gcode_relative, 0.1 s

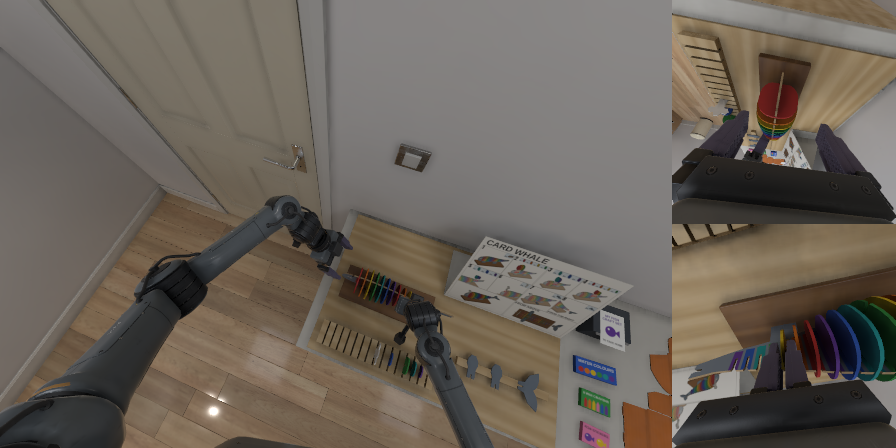R 343 -216 132, 25 -7 -97, 26 97 0, 11. L 440 18 219, -14 -51 -85, 97 -26 -1, 94. Base. Camera 218 8 1041, 39 5 -92, 13 -99 0

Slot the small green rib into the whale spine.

T1 G91 G1 X-0.9 Y0.1 Z9.1
